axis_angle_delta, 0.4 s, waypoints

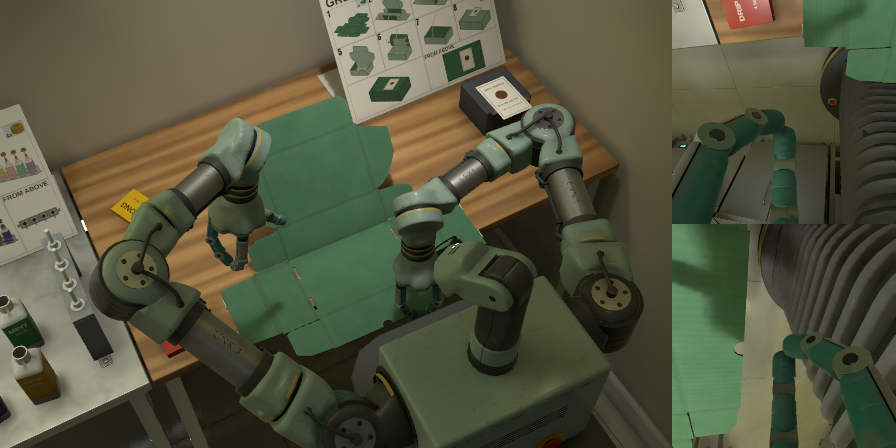R 312 -48 863, -20 7 -98, -92 34 21, 73, tips 0 -117 122, 7 4 147, -7 4 147. L 435 247 1062, -11 24 -97, 40 -88 -26, 73, tips 0 117 123, 7 -4 147, -7 -4 147. Base. Camera -412 393 2262, 56 -22 -80, -42 -91 -4

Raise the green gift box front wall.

right position: -0.1 0.1 0.0; rotation: -0.33 -0.94 0.07 0.2; gripper: 7.2; thumb: 0.0 0.0 -0.1; index: -0.1 0.0 0.0; middle: 0.0 0.1 0.0
left position: -0.1 0.1 0.0; rotation: -0.38 -0.92 -0.12 0.2; gripper: 7.3; thumb: 0.0 0.0 0.0; index: 0.0 0.0 0.0; middle: 0.0 0.0 0.0
base: -5.0 0.0 0.2
